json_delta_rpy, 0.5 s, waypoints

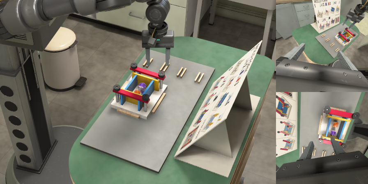R 522 -53 180, 5 -10 -99, -97 -25 -2, 57. L 511 371 294, 43 -68 -59, -85 -53 0, 110. Base. Camera 821 -1314 1246, -21 70 -68, 96 28 -1

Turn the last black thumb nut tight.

{"right": {"position": {"x": -19.4, "y": -58.9, "z": 52.9}, "rotation": {"roll": -8.8, "pitch": -1.7, "yaw": 55.1}, "grip": 0.73}, "left": {"position": {"x": -0.1, "y": -0.4, "z": 0.3}, "rotation": {"roll": 0.1, "pitch": 0.0, "yaw": 0.0}}, "base": {"forward": 0.1, "left": 0.0, "turn_left": 0.0}}
